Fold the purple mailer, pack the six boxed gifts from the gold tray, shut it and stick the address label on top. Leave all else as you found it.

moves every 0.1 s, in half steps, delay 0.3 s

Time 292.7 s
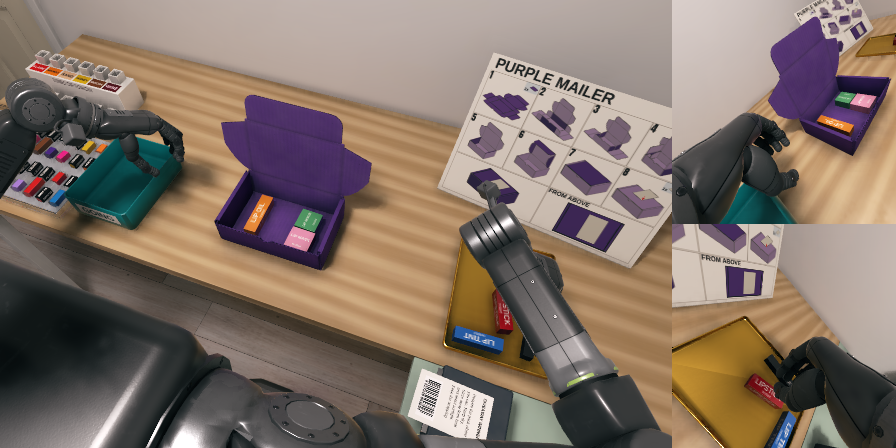C556 R583668325500600500600500497010t515536623i521560625m504561625r487561622l472563610e572613249 L422654386526596490425514436036t515479624i521428625m504428625r488427622l472425609e345645324

R447492521500462500500t500499501i500499500m500499500e502492502
R447492521500462500500t500502500i500498500m500498500
R447492521500462500500t499494502i501502501m499500500
R449494521500462500500
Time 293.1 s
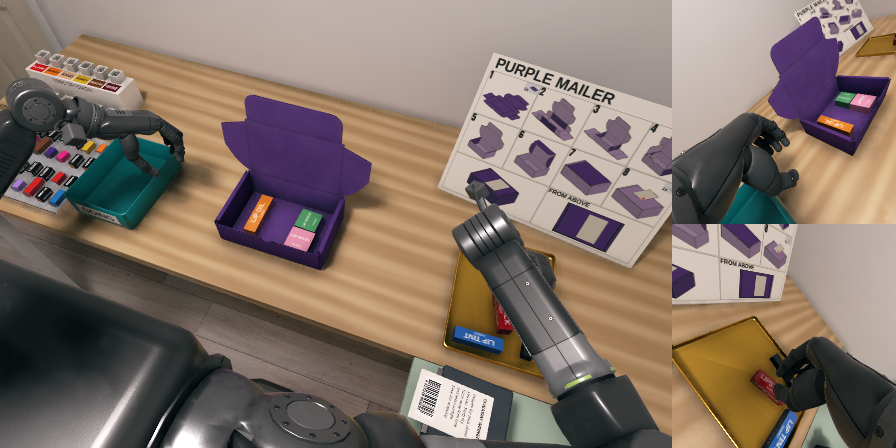C556 R578668327500600500600500508008t515537623i521560625m504561625r487561622l472563610e572613248 L422654386526596490425514436036t515479624i521428625m504428625r488427622l472425609e345645324

R449494521500462500500m500501500
R449492521500462502500t500498500
R449492521500462502500
R447492521500462500500
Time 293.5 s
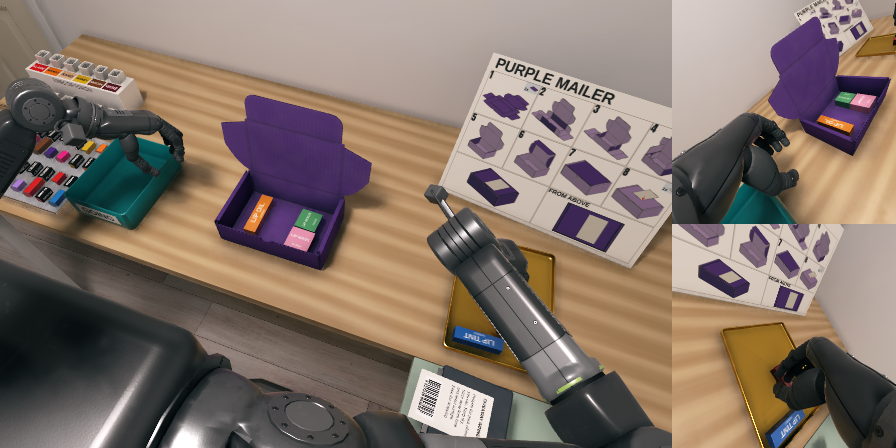C556 R567667332501600499593500536010t515535624i521560625m504560625r487561622l472563610e572612249 L422654386526596490425514436036t515479624i521428625m504428625r488427622l472425609e345645324

R447494521500462500500
R449494521500462500500
R449492521500462502500
R449492521500462502500
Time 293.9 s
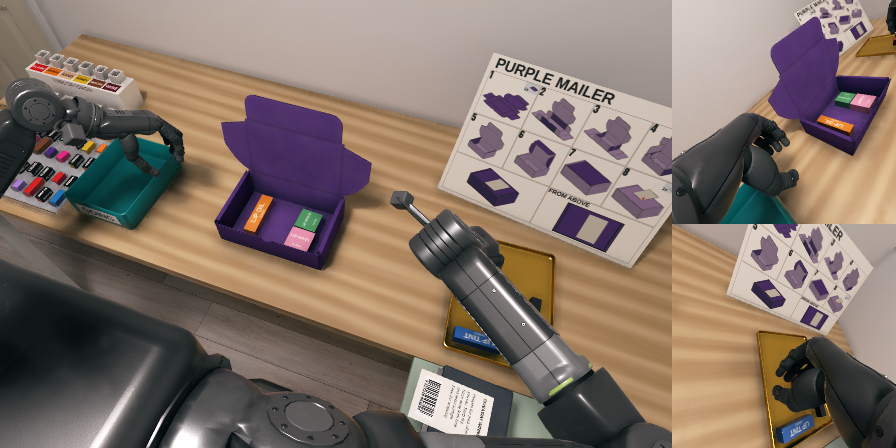C556 R556665336500600499579500561012t515534624i521560625m504560625r487561622l472563610e572613250 L422654386526596490425514436036t515479624i521428625m504428625r488427622l472425609e345645324

R449492521500464500500
R449492521500462500500e499500516
R449492521500462500500e501498516
R449492521502462502500
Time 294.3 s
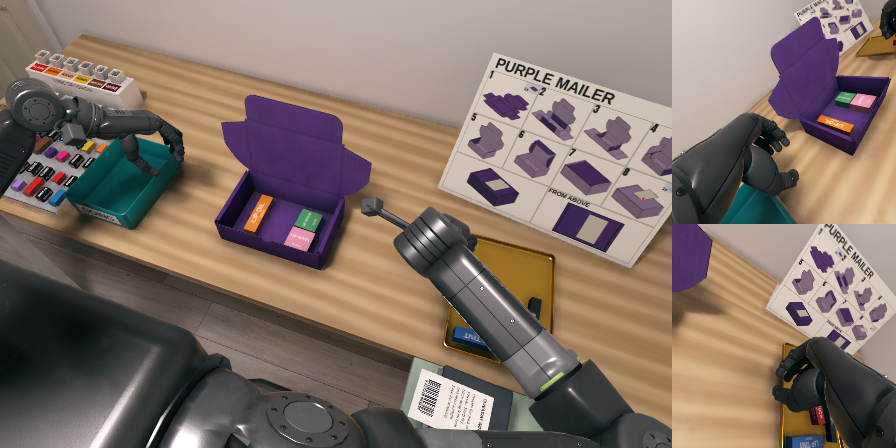C556 R545664340500600499559500581012t515533624i521560625m504560625r487561622l472563610e571614252 L422654386526596490425514436036t515479624i521428625m504428625r488427622l472425609e345645324

R449494519500462502500
R449494519500462500500
R449494521500462500500
R450492523500462500500
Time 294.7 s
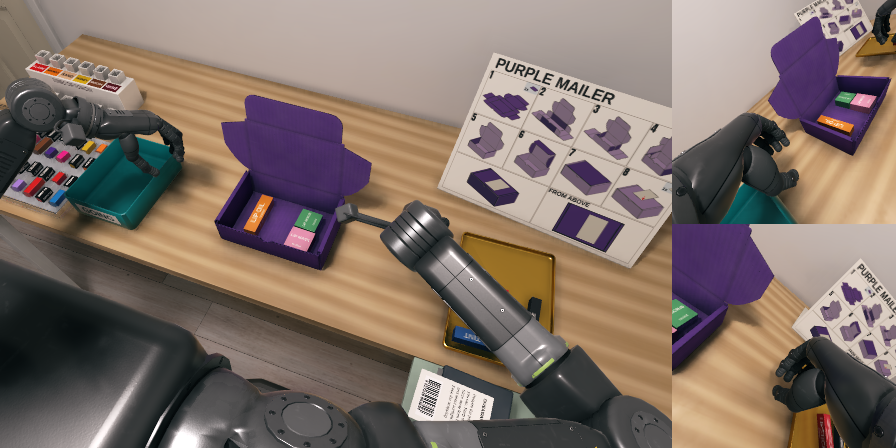C556 R534663345500600500533500594012t515533624i521560625m504560625r487561622l472563610e571615256 L422654386526596490425514436036t515479624i521428625m504428625r488427622l472425609e345645324

R449492521500464500500
R449494521500464502500
R452496522500462502500
R450494523500462500500
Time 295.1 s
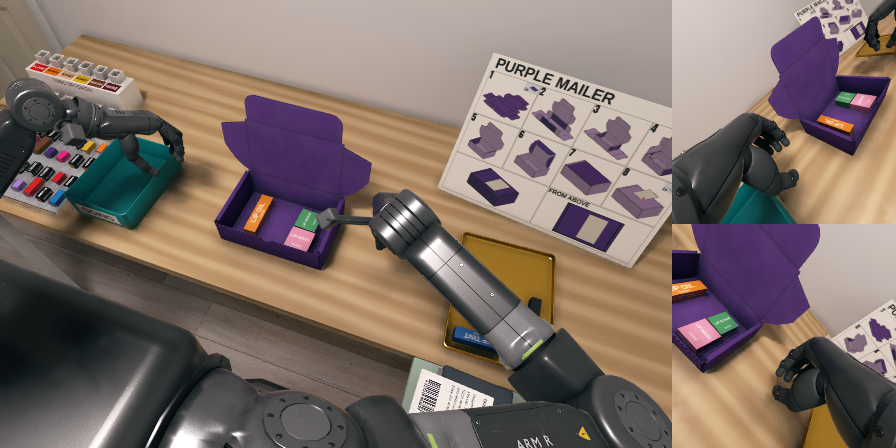C556 R523662349501600499505500600012t515533624i521560625m504560625r487561622l472563610e569617262 L422654386526596490425514436036t515479624i521428625m504428625r488427622l472425609e345645324

R450494523500462500500
R450496523500462502500
R452498522500464502500
R452498524500464500500
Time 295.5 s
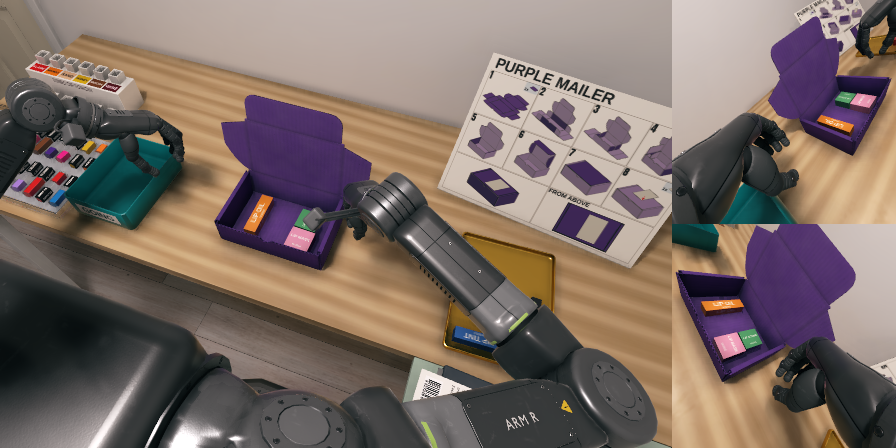C556 R512661354501600500477501597012t515533624i521560625m504560625r487561622l472563610e567618270 L422654386526596490425514436036t515479624i521428625m504428625r488427622l472425609e345645324

R452498524500462500500e484496548
R452496524500462500500
R452496524500462502500
R452498522500462502500
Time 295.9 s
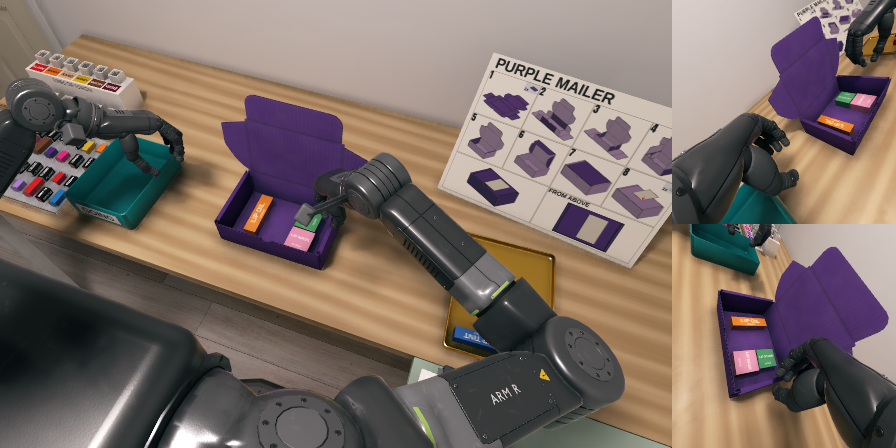C556 R501660359500600499451501587012t515533624i521560625m504560625r487561622l472563610e563619279 L422654386526596490425514436036t515479624i521428625m504428625r488427622l472425609e345645324

R452498522502462500500
R452498522502462500500
R452498522500462500500
R454500522500464500500
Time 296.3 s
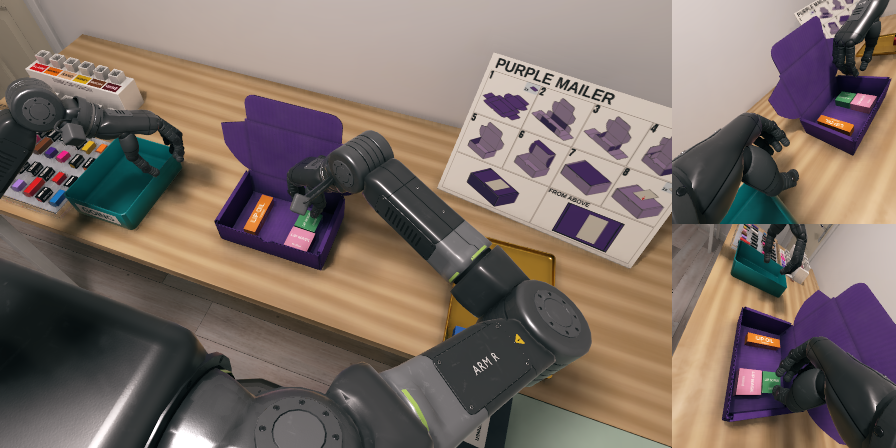C556 R490660364500600499428501570012t515533624i521560625m504560625r487561622l472563610e558619290 L422654386526596490425514436036t515479624i521428625m504428625r488427622l472425609e345645324

R457504521500466502500
R464518516500470502500
R477544509500482500500
R490570502
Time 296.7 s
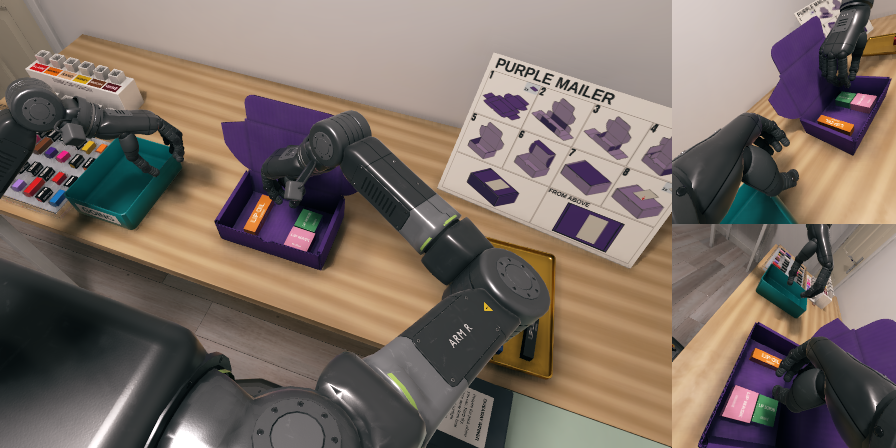C556 R480660369501600500412501547012t515533624i521560625m504560625r487561622l472563610e550619301 L422654386526596490425514436036t515479624i521428625m504428625r488427622l472425609e345645324

R498582498
R502582498502500500500
R502560498
R500538498t500497500i500503500m500503500r500503500l501503500e493510497
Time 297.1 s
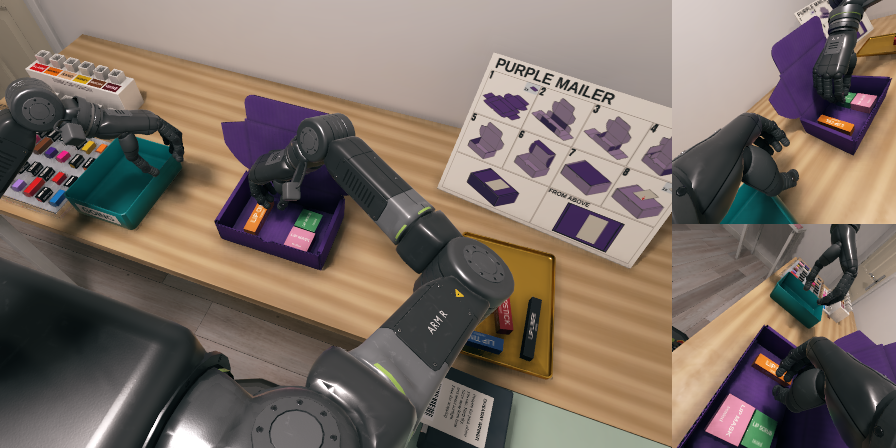C556 R474670372500600499406501533012t515533624i521560625m504560625r487561622l472563610e543623305 L422654386526596490425514436036t515479624i521428625m504428625r488427622l472425609e345645324

R500516498t500492500i500508500m500508500r500507500l501508500
R502504498m500509500
Rm500508500
Rm500504500
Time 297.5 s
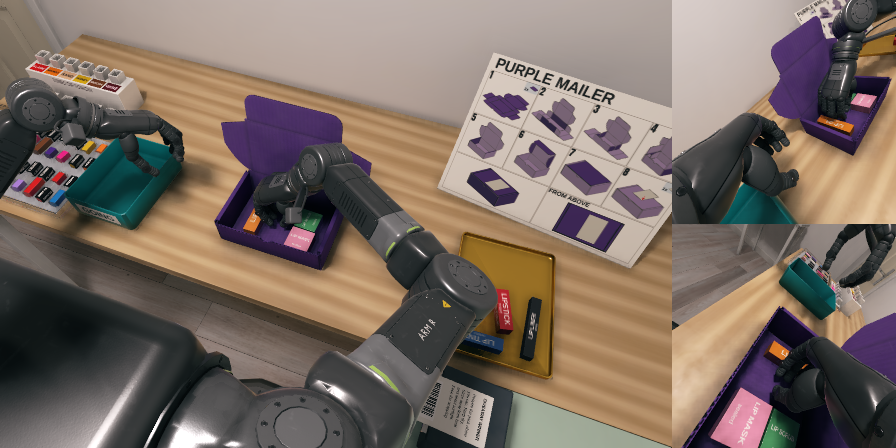C556 R474683372500600500406501533013t515533624i521561625m504561625r487562622l472564610e540628303 L422654386526596490425514436036t515479624i521428625m504428625r488427622l472425609e345645324

Rm500500501
Rm500498500
hold
hold
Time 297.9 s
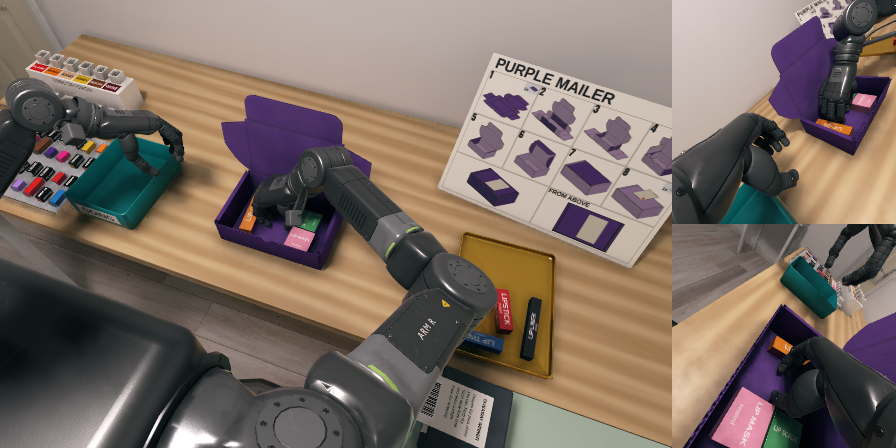C556 R474684372501600500406501533028t515526624i521568625m504570625r487568622l473571610e540628303 L422654386526596490425514436036t515479624i521428625m504428625r488427622l472425609e345645324

hold
hold
R504498497
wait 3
R502452498
R502408498
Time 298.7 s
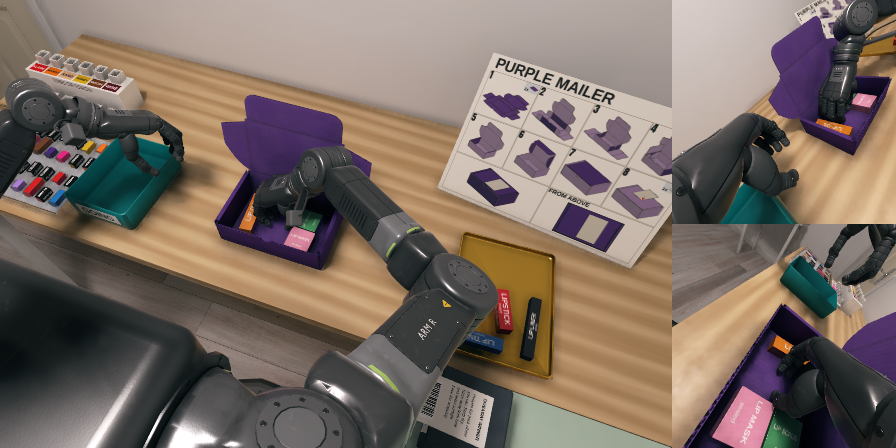C556 R474684372501600500406501533028t515525624i521568625m504568625r487568622l473571610e540628303 L422654386526596490425514436036t515479624i521428625m504428625r488427622l472425609e345645324

R507398494500502500500
R514416489500506500500t500499500i500501500m500501500r500502500l500501500
R524444487500518500500
R533472483500530500500t500498500i500502500m500502500l500502500
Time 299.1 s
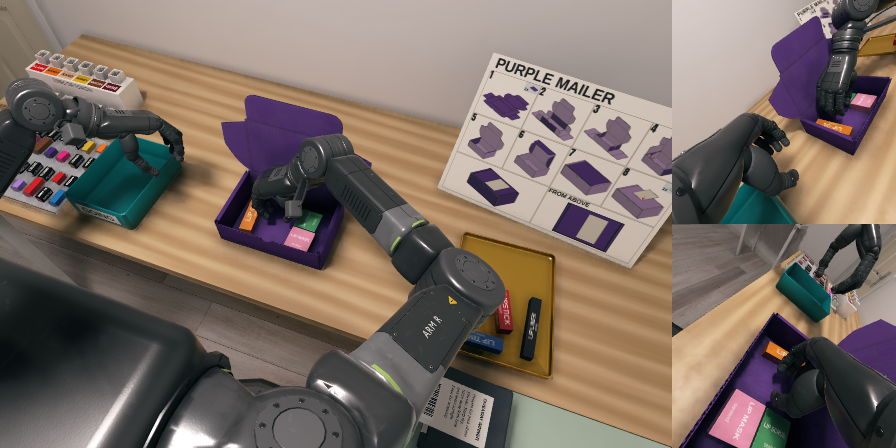C556 R474675372501600500406500533028t515525624i521568625m504568625r487568622l473571610e543625304 L422654386526596490425514436036t515479624i521428625m504428625r488427622l472425609e345645324

R540490477500538502500
R544494476500538502500t500498500i499502500m500502500r500502500l500502500
R546496476500538500500e538492455
R544496476500538500500t500498500i500502500m500502500r500502500l500502500
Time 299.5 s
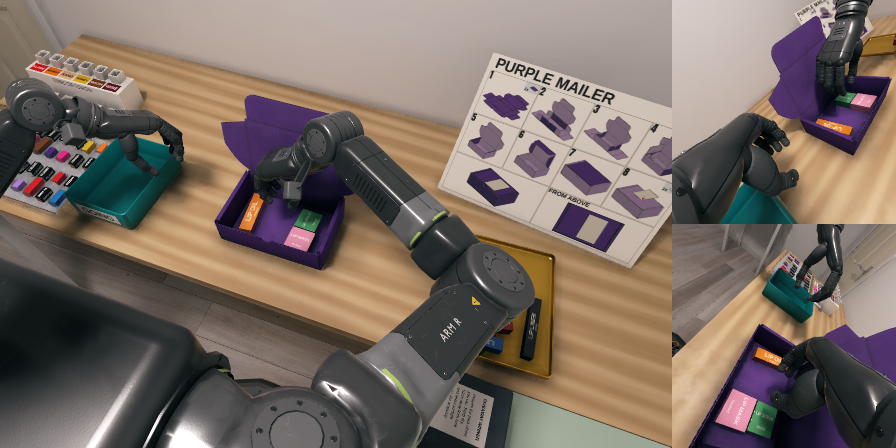C556 R479662370501600500411501545030t515525624i522569625m504569625r487570622l473572610e549620301 L422654386526596490425514436036t515479624i521428625m504428625r488427622l472425609e345645324

R546496476500538500500
R546496474500538500500
R546496474500540500500
R544498476500538500500
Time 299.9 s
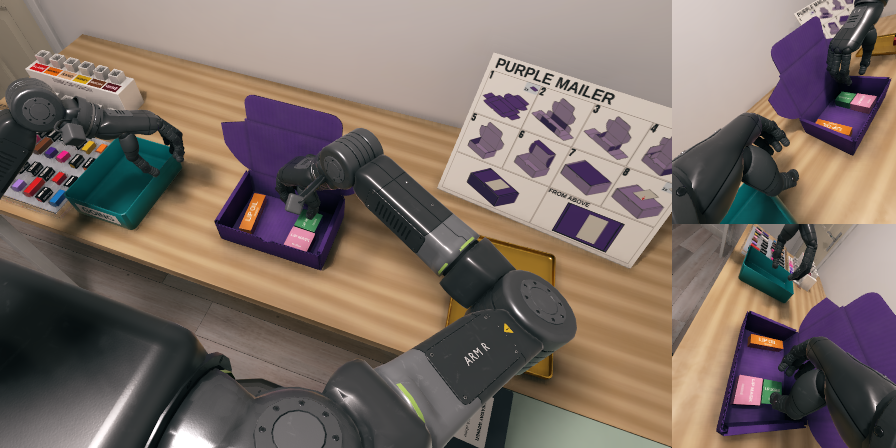C556 R488662365500600500428500569034t515523624i521571625m504571625r487572622l473574610e557619291 L422654386526596490425514436036t515479624i521428625m504428625r488427622l472425609e345645324

R544498476498538500500
R546496476498538500500
R546498476500538500500
R544498476500538498500
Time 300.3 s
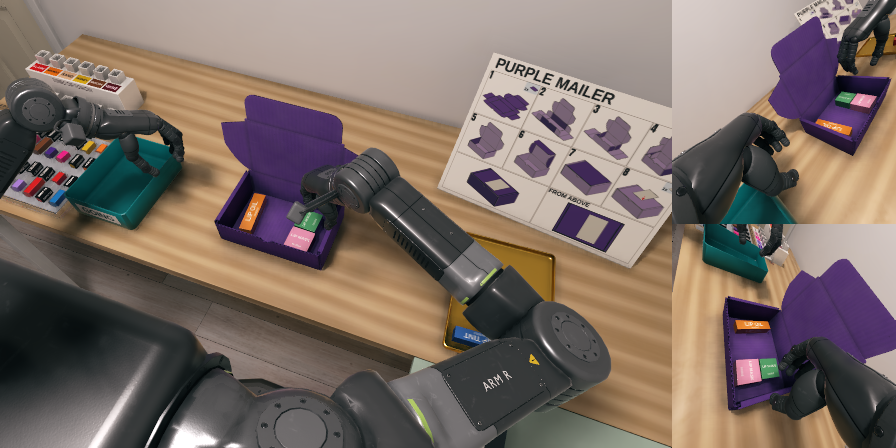C556 R498661360500600500451500587036t514522624i521572625m504572625r487572622l473575610e563619281 L422654386526596490425514436036t515479624i521428625m504428625r488427622l472425609e345645324

R544498476500540498500
R545496478500538500500
R546498478500538500500
R546500478500538498500
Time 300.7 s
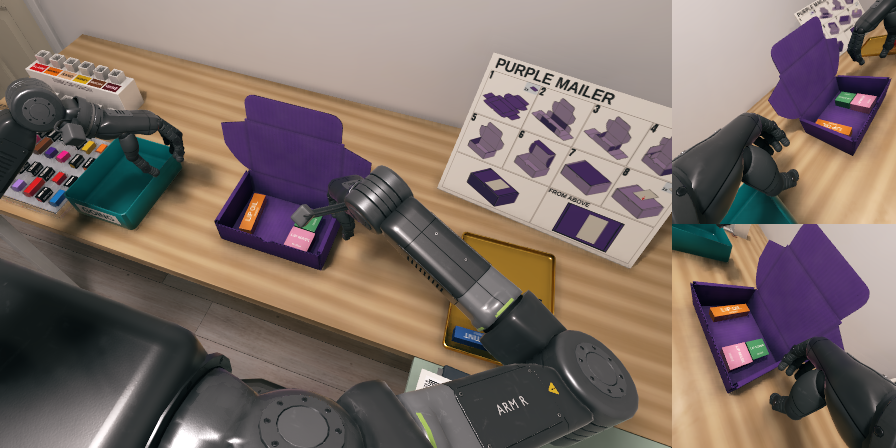C556 R508661355500600500478500597036t514522624i521572625m504572625r487572622l473575610e566619273 L422654386526596490425514436036t515479624i521428625m504428625r488427622l472425609e345645324

R545500478500538500500
R545498480500540500500
R547500480498540500500e506490482
R547500480500538500500
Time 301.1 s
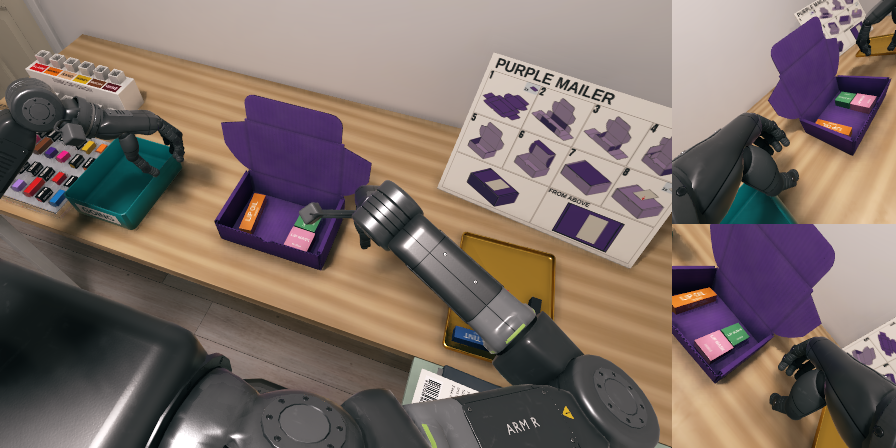C556 R518661351500600500506500600036t514522624i521572625m504572625r487572622l473575610e568618266 L422654386526596490425514436036t515479624i521428625m504428625r488427622l472425609e345645324

R547500480500538498500
R545502480500538498500
R545500480500538500500
R547500480500538500500
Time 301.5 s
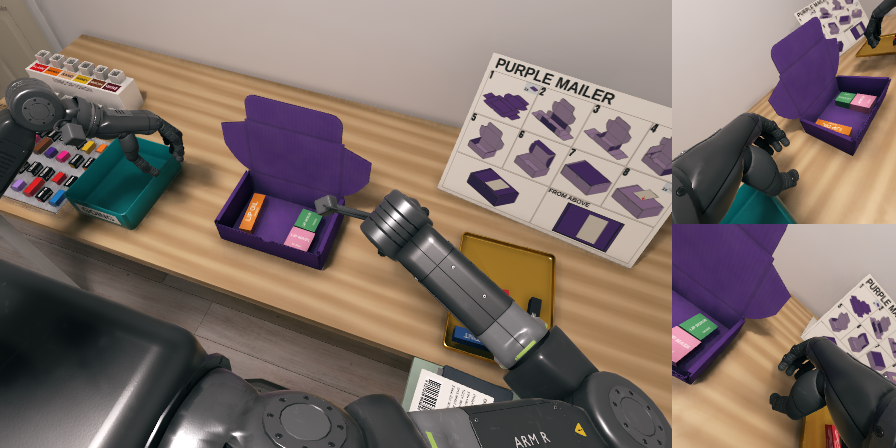C556 R528661347500600500535500594036t514522624i521572625m504572625r487572622l473575610e569617261 L422654386526596490425514436036t515479624i521428625m504428625r488427622l472425609e345645324

R547500480500538498500
R545502480498538498500
R545502482498538500500
R547500482500538500500
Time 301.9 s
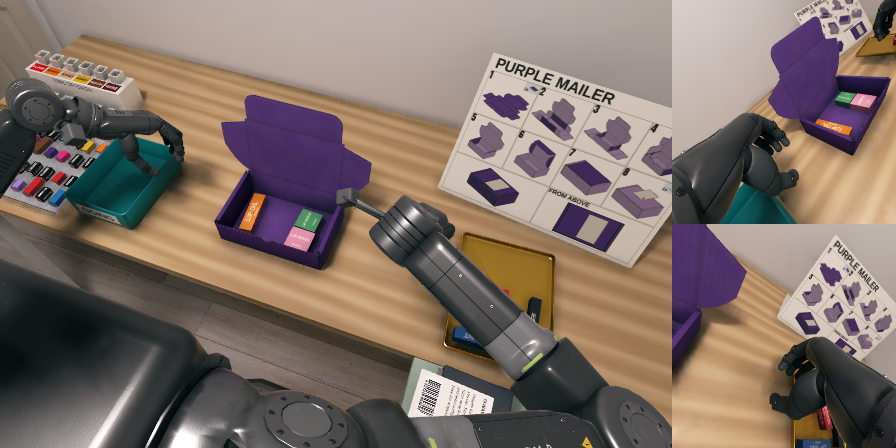C556 R538661343500600500561500580036t514522624i521572625m504572625r487572622l473575610e570617258 L422654386526596490425514436036t515479624i521428625m504428625r488427622l472425609e345645324

R547500480500540500500
R547500480500540498500
R545500480500538498500
R545500480500538500500e504494497
